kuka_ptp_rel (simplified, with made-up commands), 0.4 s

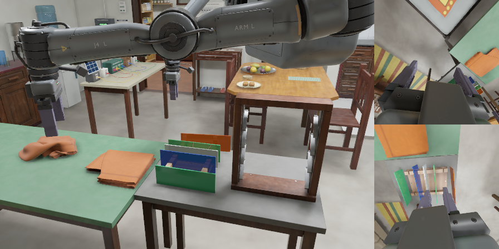R joints 7 106 -49 115 -46 -2 129, 254 -542 1097, 0 0 -100, -39 -92 0, 31. L joints 76 -14 -1 15 -56 -93 70, 667 16 1233, 0 0 -100, 0 -100 0, 94. Torso joints 668. Base. Camera 476 779 1527, -19 -90 -40, -98 22 -2

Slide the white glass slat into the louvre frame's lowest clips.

R: PTP_REL {A1 -3.64, A2 -10.24, A3 -3.57, A4 0.99, A5 3.78, A6 -12.52, A7 3.32}
L: PTP_REL {A1 -0.01, A2 0.00, A3 0.01, A4 0.01, A5 -0.06, A6 -0.01, A7 0.06}
